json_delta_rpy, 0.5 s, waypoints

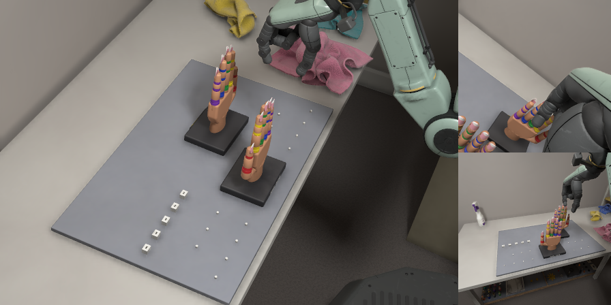R 498 -76 283, 0 0 -100, 97 -26 0, 31, tips 19 22 149, 19 91 150, 8 52 89, -14 48 79. Base. Camera 523 1120 1154, 3 -73 -69, -98 -14 10

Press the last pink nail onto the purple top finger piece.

{"done": true}
